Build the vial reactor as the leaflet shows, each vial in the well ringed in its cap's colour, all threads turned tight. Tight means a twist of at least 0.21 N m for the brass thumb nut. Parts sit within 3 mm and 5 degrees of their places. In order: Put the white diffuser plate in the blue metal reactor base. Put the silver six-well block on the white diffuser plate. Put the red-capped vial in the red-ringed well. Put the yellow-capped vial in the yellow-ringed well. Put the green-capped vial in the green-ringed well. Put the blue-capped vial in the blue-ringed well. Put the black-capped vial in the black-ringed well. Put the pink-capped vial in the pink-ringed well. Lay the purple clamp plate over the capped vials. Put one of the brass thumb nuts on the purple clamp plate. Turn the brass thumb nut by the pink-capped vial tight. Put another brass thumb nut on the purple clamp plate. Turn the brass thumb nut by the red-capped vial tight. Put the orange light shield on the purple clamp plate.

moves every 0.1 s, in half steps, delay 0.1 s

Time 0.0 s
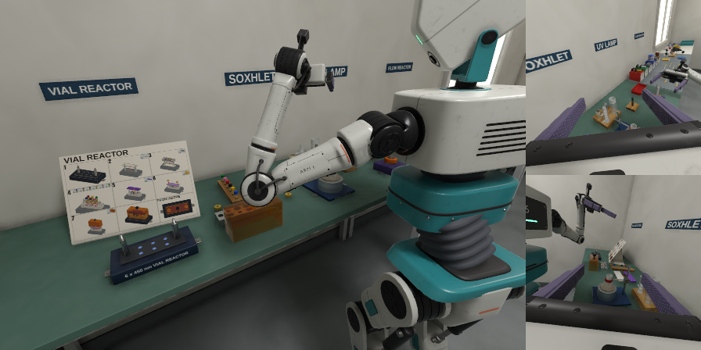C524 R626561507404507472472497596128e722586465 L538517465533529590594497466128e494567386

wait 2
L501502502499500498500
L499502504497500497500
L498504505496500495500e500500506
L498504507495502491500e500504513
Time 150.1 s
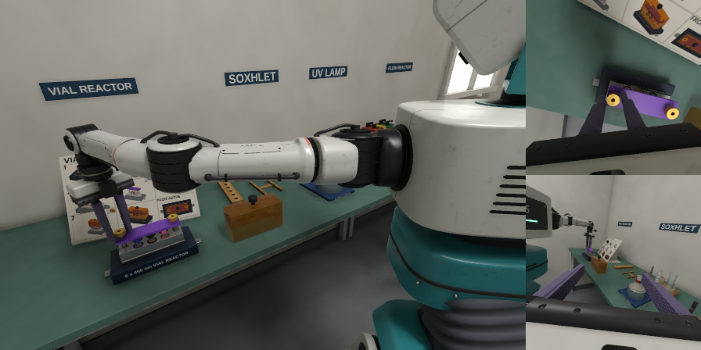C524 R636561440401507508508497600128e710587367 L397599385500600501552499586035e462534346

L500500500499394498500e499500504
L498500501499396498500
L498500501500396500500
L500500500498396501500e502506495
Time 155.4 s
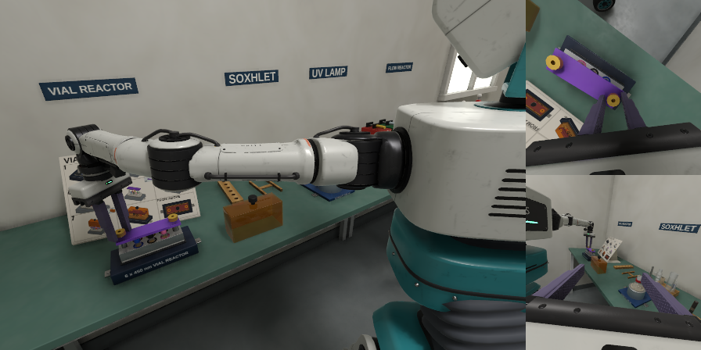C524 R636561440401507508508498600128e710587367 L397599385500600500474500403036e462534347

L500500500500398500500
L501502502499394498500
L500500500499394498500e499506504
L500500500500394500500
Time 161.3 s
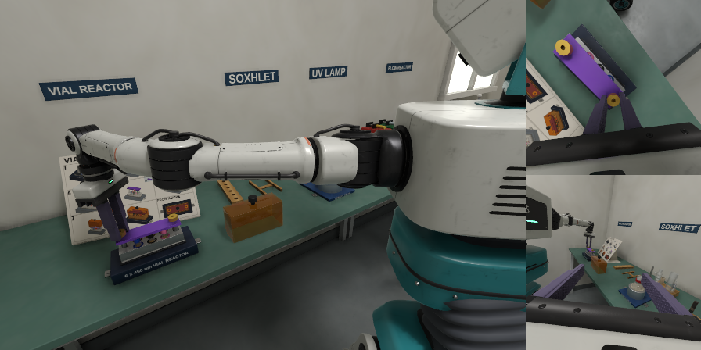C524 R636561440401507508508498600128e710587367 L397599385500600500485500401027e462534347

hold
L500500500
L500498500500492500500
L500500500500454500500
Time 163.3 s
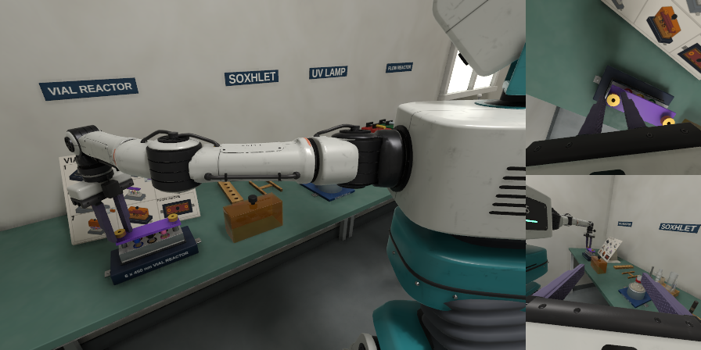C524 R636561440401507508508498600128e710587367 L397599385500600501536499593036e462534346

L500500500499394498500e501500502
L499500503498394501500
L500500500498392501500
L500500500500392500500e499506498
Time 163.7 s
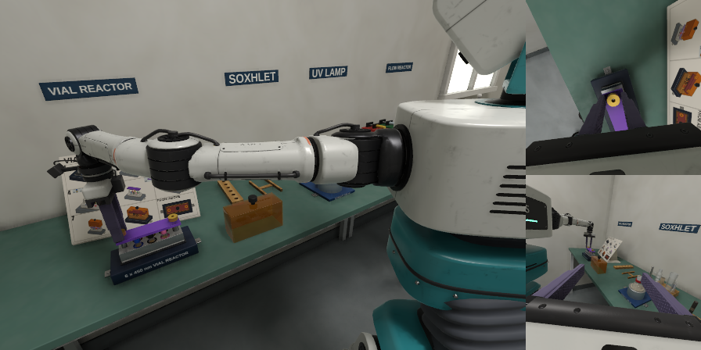C524 R636561440401507508508497600128e710587367 L397599385500600500456500590036e462533347

L500500500500392500500
L500500500500392500500
L500500500498394501500
L500500500499394498500
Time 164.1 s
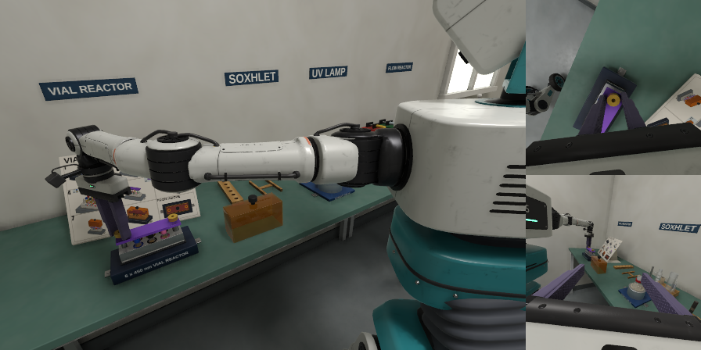C524 R636561440401507508508498600128e710587367 L397599385500600500404500529036e462534346

L501500502499392498500e502504506
L500500500500392500500
L500500500500400500492
L499500498500434500500
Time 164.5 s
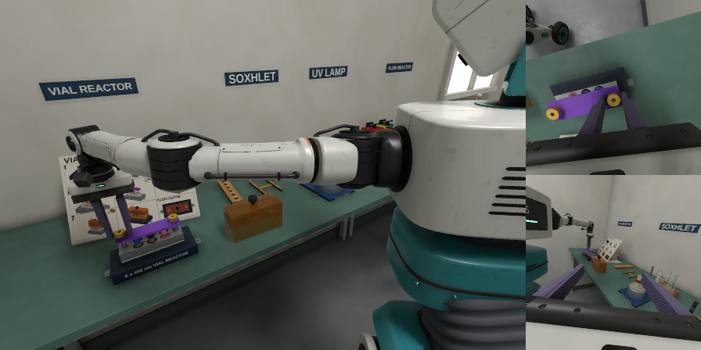C524 R636561440401507508508498600128e710587367 L397599385500600500413500450036e462534347

L500500500500472500500
hold
hold
L500500500500500500492
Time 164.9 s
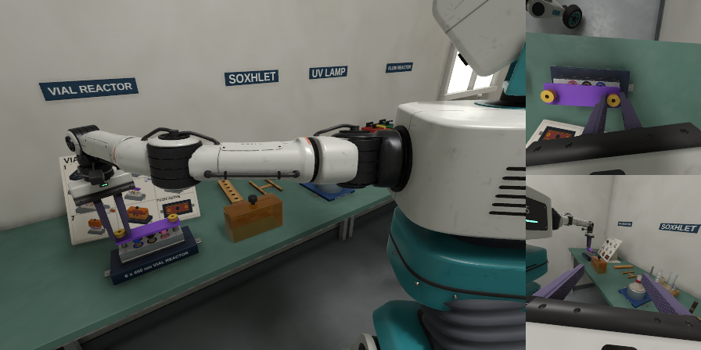C524 R636561440401507508508498600128e710587367 L397599385500600500426500433028e462533347

hold
hold
hold
L500500500500546500500
L500500500500592500500e498506501
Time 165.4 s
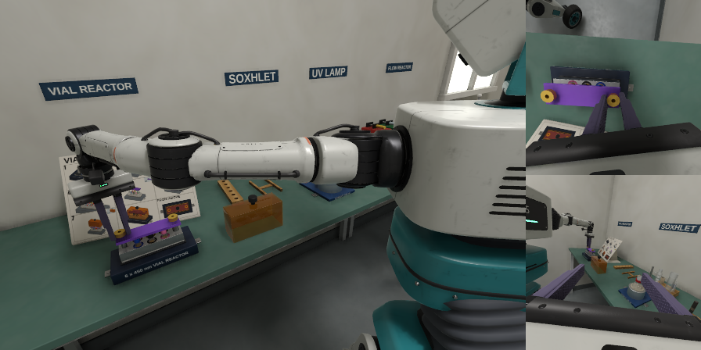C524 R636561440401507508508498600128e710587367 L397599385500600500423500437027e462533347

L500500500500608500500
L500500500500608500500
L500500500500608500500
L500500500500608500500
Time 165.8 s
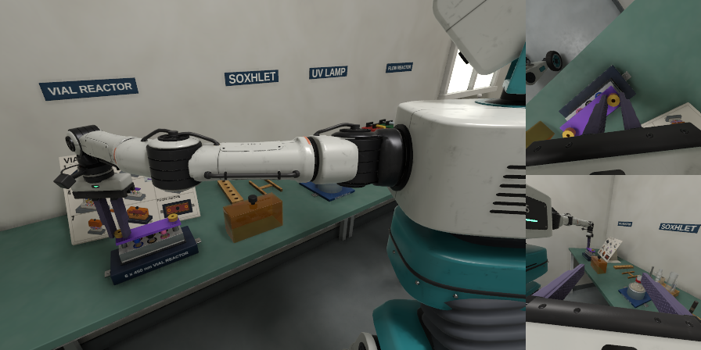C524 R636561440401507508508498600128e710587367 L397599385500600500401500512027e462533347

L500500500502608499500e501506497
L500500500502608499500
L501500502502608499500
L501500502500608500500
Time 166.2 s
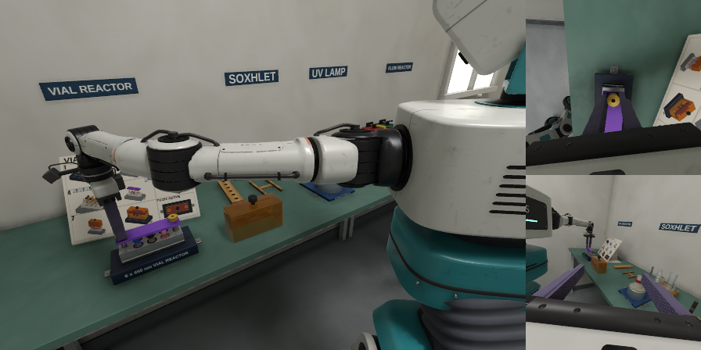C524 R636561440401507508508498600128e710587367 L397599385500600500442500581027e462534347

L501500502502608499500e503504497
L502500499502608499500
L502500499502608499500
L502500499502608499500
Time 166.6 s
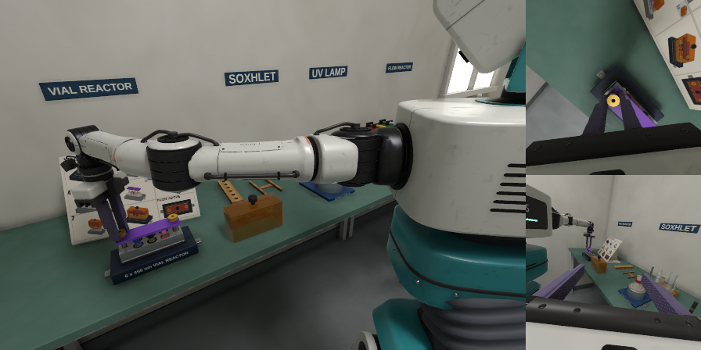C524 R636561440401507508508497600128e710586367 L397599385500600500520500598027e462534347

L502500499502608499500e498506501
L502500499502608499500
L502500499502608499500
L502500499502608499500
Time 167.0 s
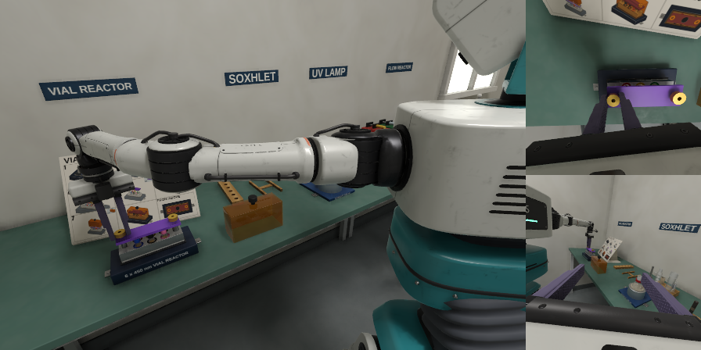C524 R636561440401507508508498600128e710587367 L397599385500600500586500552027e462534347

L502500499502608499500e498504501
L502500499501608497500
L502500499501608497500
L502500499500608500500
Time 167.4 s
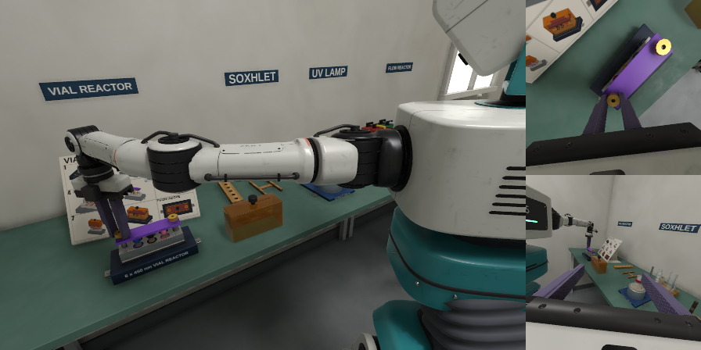C524 R636561440401507508508498600128e710587367 L397600385501600500596499472027e462534347

L502500499500608500500e498506501
L502500499500608500500
L500500500500610500500
L500500500500608500500
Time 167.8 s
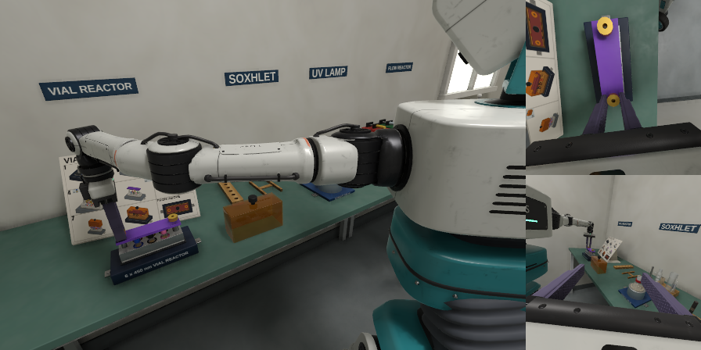C524 R636561440401507508508497600128e710587367 L397600385501600500545500411027e462535347

L500500500500608500500
L500500500500602500510e498506501
L500500500500562500509
L500500500500520500500
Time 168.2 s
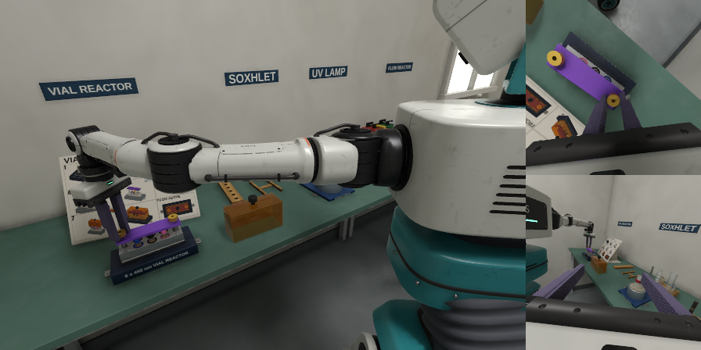C524 R636561440401507508508498600128e710587367 L397600385500600500471500404027e462535347

hold
L500500500500492500500
L500500500500456500500
L500500500500416500500
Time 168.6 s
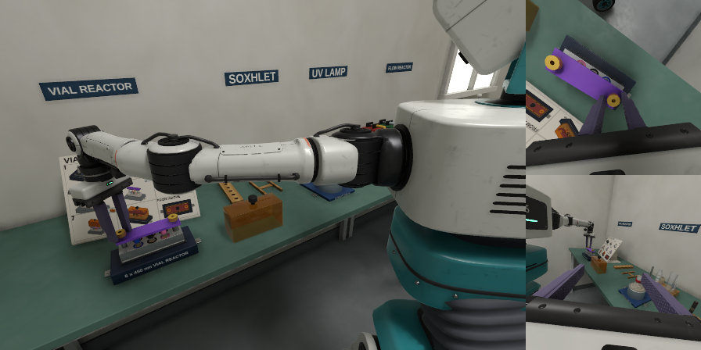C524 R636561440401507508508498600128e710587367 L397600385500600499474500404036e462535347

L500500500500398500500
L500500500500394500500
L500500500500394500500e500502500
L500500500500394500500
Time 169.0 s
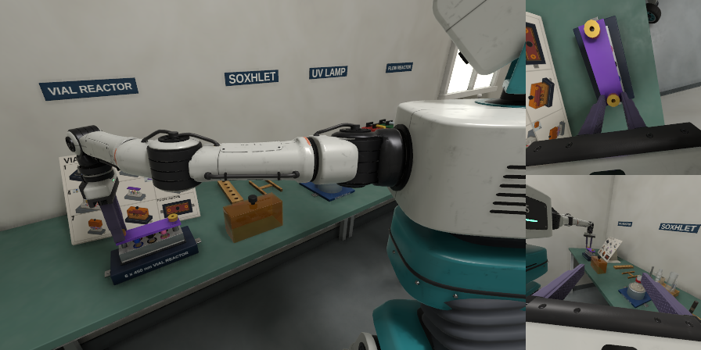C524 R636561440401507508508498600128e710587367 L397600385501600500548499412036e462534347

L500500500500394500500
L500500500500394500500e498500501
L500500500500394500500
L501500502500396500500
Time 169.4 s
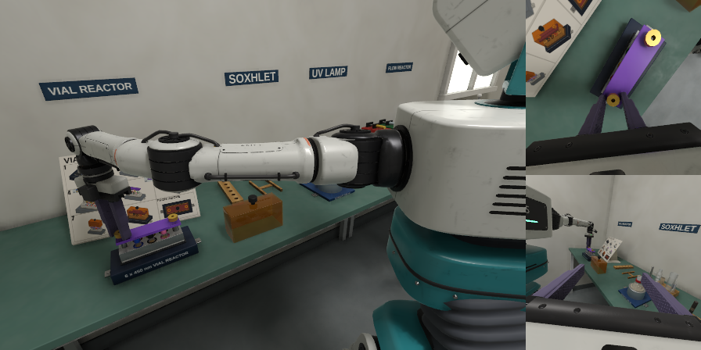C524 R636560440401507508508497600128e710587367 L397600385501600500597499475036e462534347

L500500500500396500500e499502498
L500500500500394500500
L500500500500394500500
L500500500500394500500e501502496
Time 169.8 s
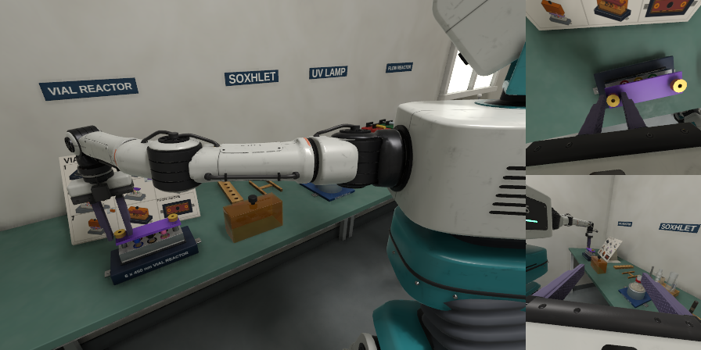C524 R636561440401507508508498600128e710587367 L397600385501600500585499552036e462534347

L500500500500394500500
L500500500500396500500
L499500498500396500500
L500500500500394500500e499502498
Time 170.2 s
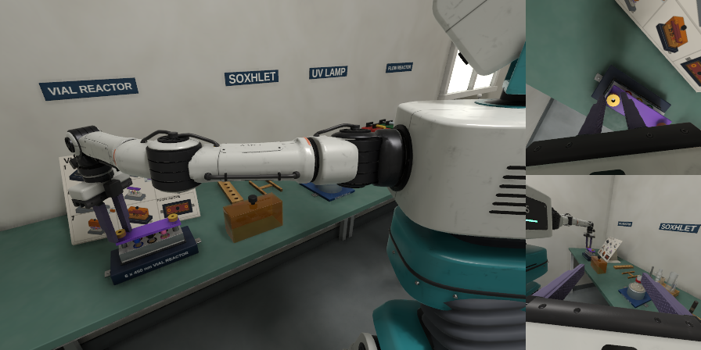C524 R636561440401507508508498600128e710587367 L397600385500600501522499598036e462534346

L500500500499394498500
L501500502499394498500
L500500500498394501500
L500500500498396501500e501504497
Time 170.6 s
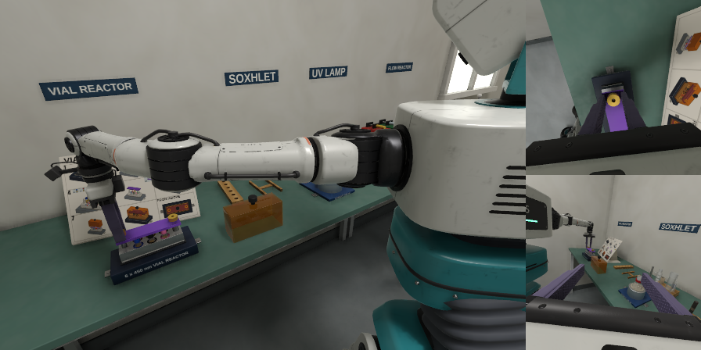C524 R636561440401507508508498600128e710587367 L397600385500600501444500583036e462534347

L500500500500394500500
L501500502500394500500
L499500498499394498500
L500500500500402500492
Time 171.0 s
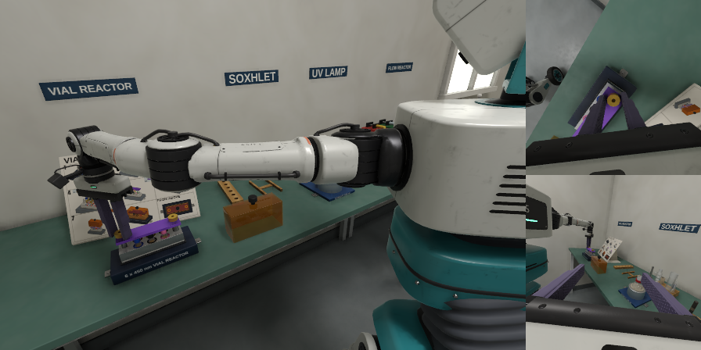C524 R636561440401507508508498600128e710587367 L397600385500600500402500518036e462533346

L500500500500436500500e498504501
L500500500500474500500
L500500500500494500500
L500500500500498500492
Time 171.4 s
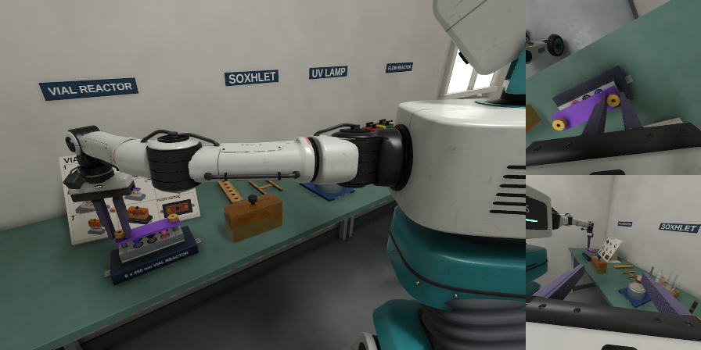C524 R636561440401507508508498600128e710587367 L397600385500600500402500478028e462534346

hold
hold
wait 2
L500500500500546500500
L500500500500592500500
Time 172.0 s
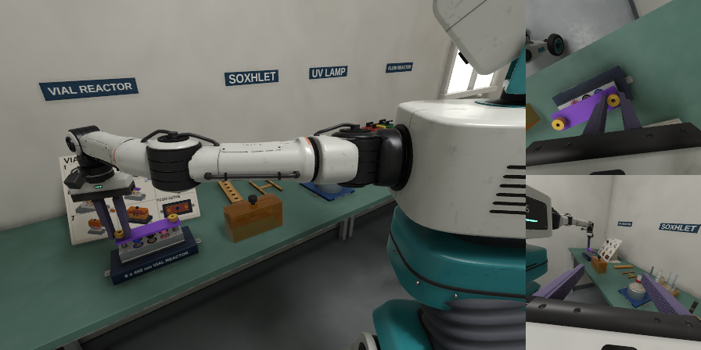C524 R636561440401507508508498600128e710587367 L397600385500600500403500477027e462534346

L500500500500604500500
L500500500500604500500e500504500
L500500500500606500500
L500500500500608500500
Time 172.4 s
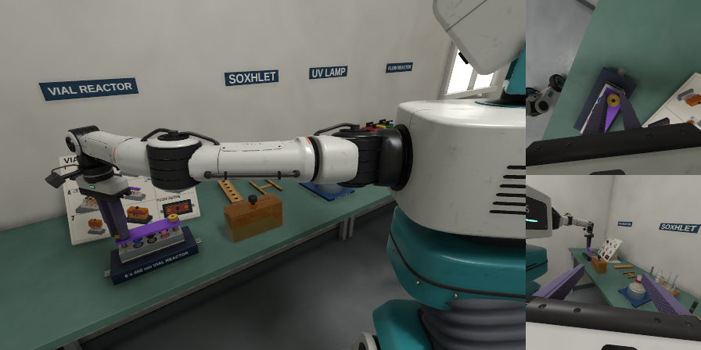C524 R636561440401507508508498600128e710587367 L397600385500600500413500549027e462534346

L500500500500606500500
L500500500502606499500e500506500
L500500500502606499500
L500500500502606499500
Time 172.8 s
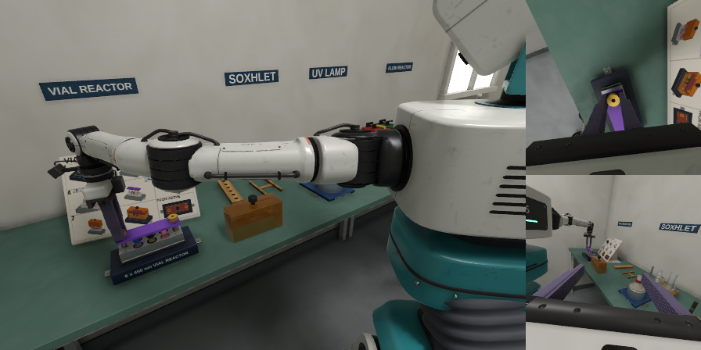C524 R636561440401507508508498600128e710587367 L397600385500600500475500597027e462534347

L502500499502606499500
L502500499502606499500e498504501
L502500499502606499500
L502500499502606499500
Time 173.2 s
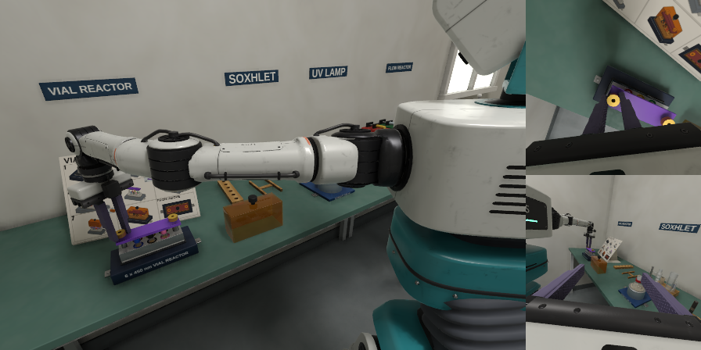C524 R636561440401507508508498600128e710587367 L397600385501600500553500585027e462534347

L502500499502606499500
L502500499502606499500e499508498
L502500499502606499500
L502500499502606499500
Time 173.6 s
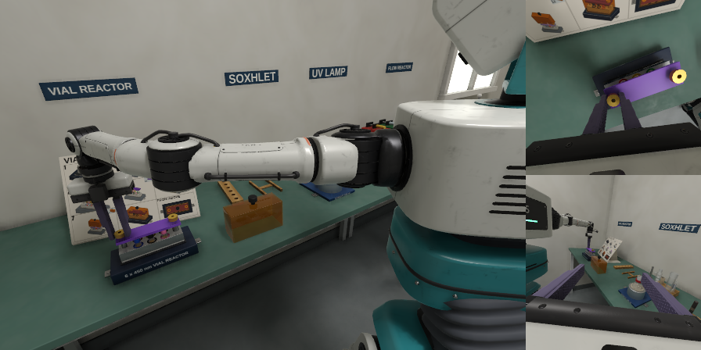C524 R636561440401507508508498600128e710587367 L397600385500600500598499520027e462535347

L502500499500606500500
L502500499500606500500
L502500499500606500500
L502500499500600500510e497506503
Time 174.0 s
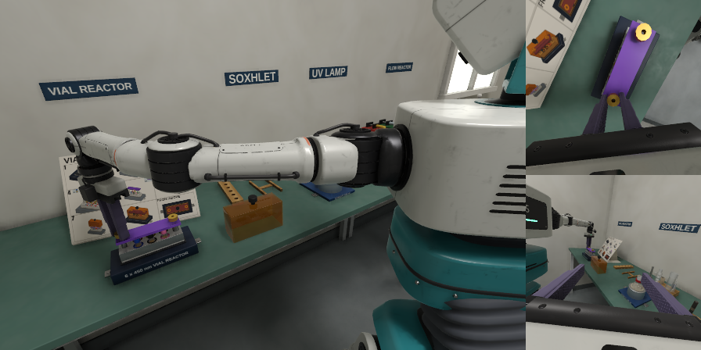C524 R636561440401507508508498600128e710587367 L397600385501600500582500443027e462534347

L502500499500562500509
hold
hold
hold
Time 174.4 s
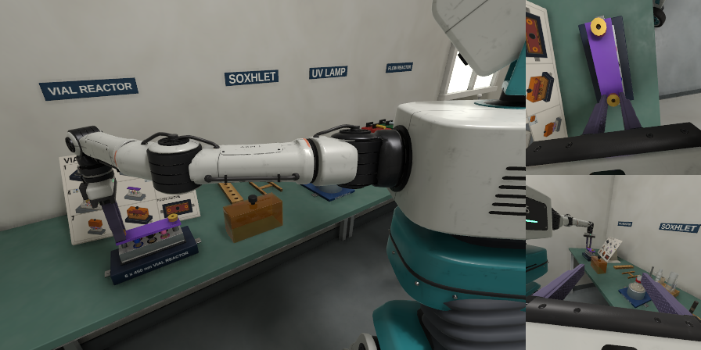C524 R636561440401507508508498600128e710587367 L397600385500600500547500412027e462535347

L500500500500500500500
L498502501500494500500
L498500501500462500500
L500500500500426500500
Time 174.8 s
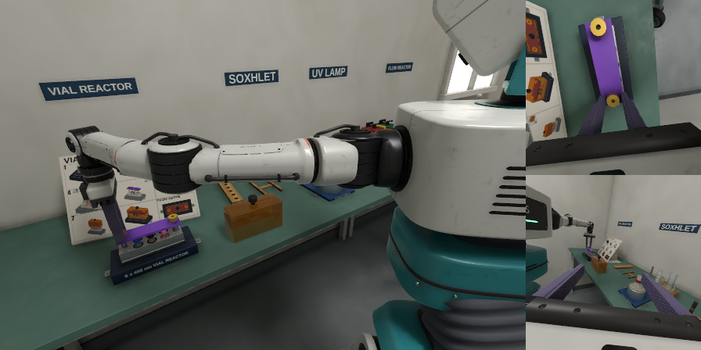C524 R636561440401507508508498600128e710587367 L397600385501600500548500412036e462535347

L500500500500412500500
L500500500500410500500
L500500500500408500500e499504498
L500500500500408500500
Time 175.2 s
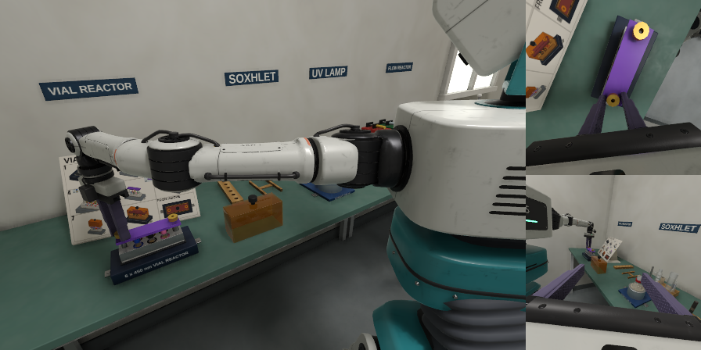C524 R636561440401507508508498600128e710587367 L397600385501600500590499456036e462534347

L500500500499410498500
L500500500499410498500
L501500502500408500500
L500500500498408501500e502504495
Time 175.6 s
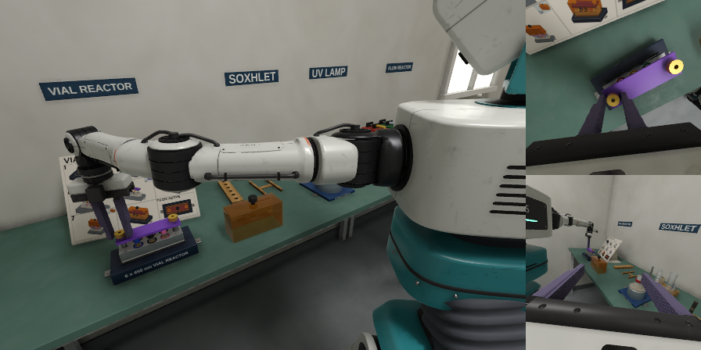C524 R636561440401507508508498600128e710587367 L397600385501600500597498524036e462534348

L499500498498408501500
L501500502500414500492
L500500500500444500500
L500500500500478500500
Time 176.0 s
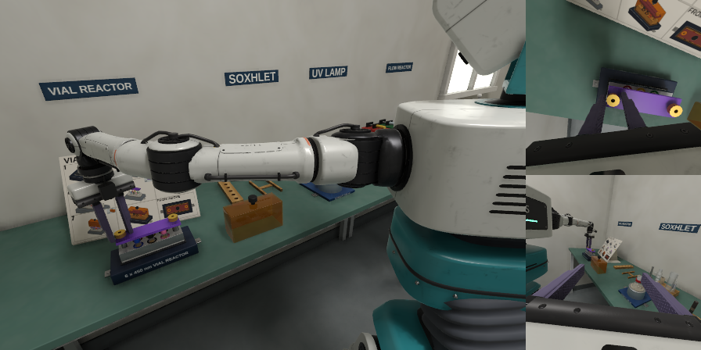C524 R636561440401507508508498600128e710587367 L397600385501600501559499580036e462534347

L500500500500494500500
L500500500500498500492
hold
L500500500500500500492
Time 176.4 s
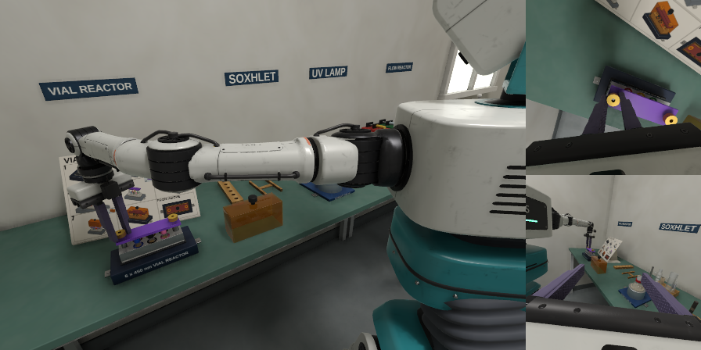C524 R636561440401507508508498600128e710587367 L397600385501600500551499586027e462534347

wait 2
L500500500500544500500
L500500500500588500500
L501500502502606499500e502508499
L501500502502600499500
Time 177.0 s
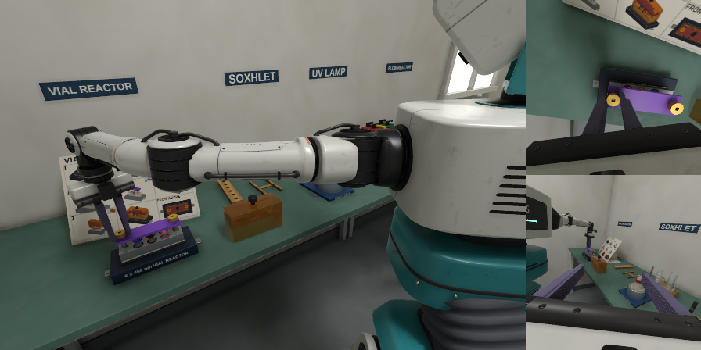C524 R636561440401507508508498600128e710587367 L397600385501600500575499566028e462534347

L501500502500562500500
L500500500500522500500
hold
hold
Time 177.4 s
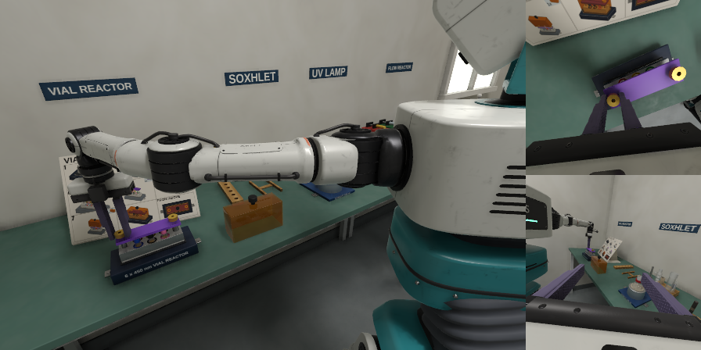C524 R636561440401507508508498600128e710587367 L397600385501600500597499525027e462535347

L502500499500502500510
L502500499500502500508
hold
hold
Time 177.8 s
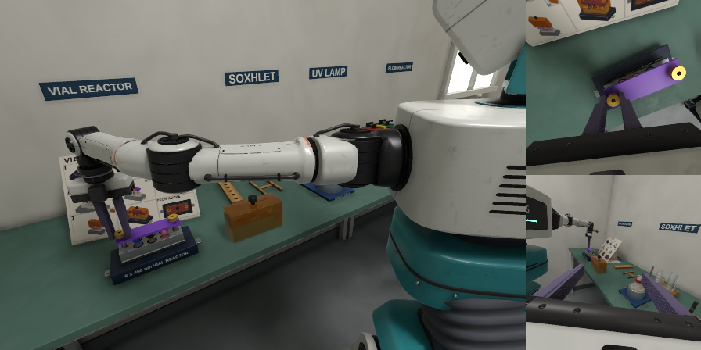C524 R636561440401507508508498600128e710587367 L397600385501600500597499525036e462534347

L500496500
L500482500
L503468503500502500500
L524460515500508500500
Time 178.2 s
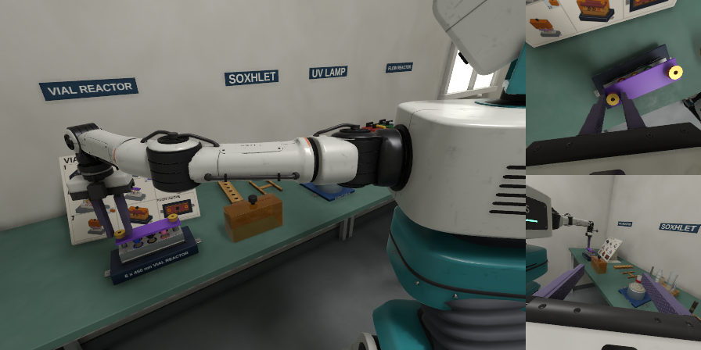C524 R636561440401507508508498600128e710587367 L398597385501600500597499524035e462534347

L551460528500514500504
L567474539500516500500
L576492545500516500500e504504471
L578504546500516500500
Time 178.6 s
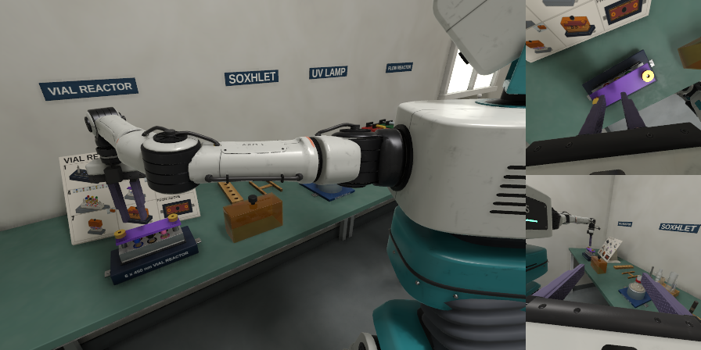C524 R636561440401507508508498600128e710587367 L409590392500600500599500514035e463531341

L578510544499516498500
L570522541501516497500
L555534533501514497492
L530538517
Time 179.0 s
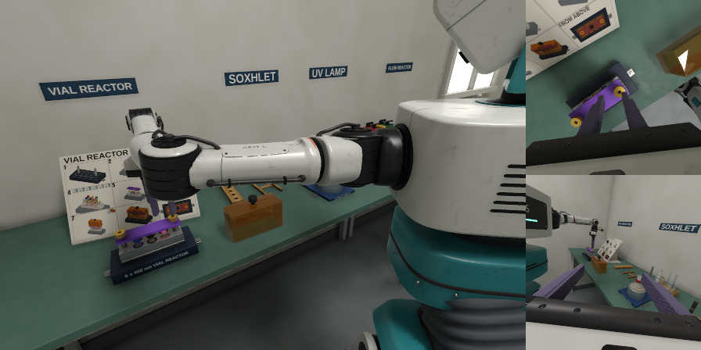C524 R636561440401507508508498600128e710587367 L425594402500600500600500502039e463532337

L510534505
L502520499502500499492
L500506500500500500492
L500502500500500500492
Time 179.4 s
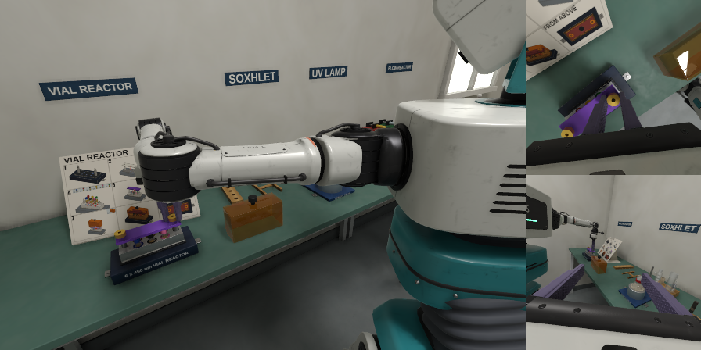C524 R636561440401507508508498600128e710587367 L428600403500600500600500500027e463533337

hold
hold
hold
L500502500500542500500e499506503
L500502500500576500500
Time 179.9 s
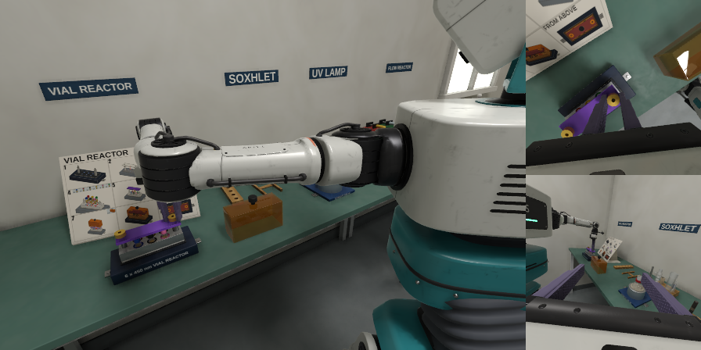C524 R636561440401507508508498600128e710587367 L428600403500600500600500500027e463533337

L500502500500556500500
L500502500499522498500
hold
L500500500500502500500
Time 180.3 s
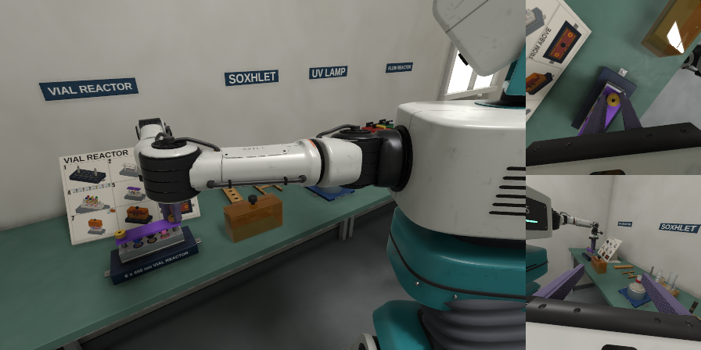C524 R636561440401507508508498600128e710587367 L428600403500600500594500465027e463533337

hold
hold
L500500500500502500510
L500500500500502500508
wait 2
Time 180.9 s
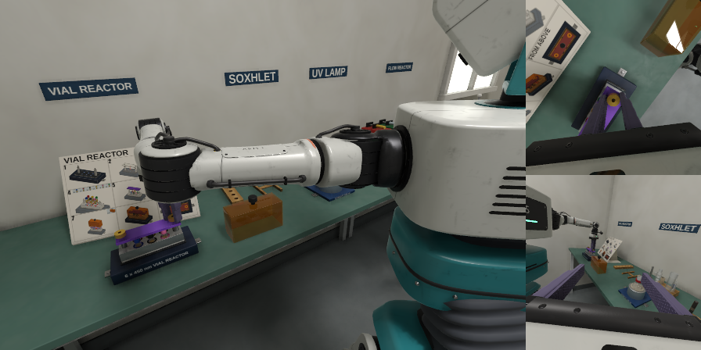C524 R636561440401507508508498600128e710587367 L428600403501600500593500464037e463533337

L501498502
L503478501502498499500
L512458504504496499500
L544454516511492496500e504506482
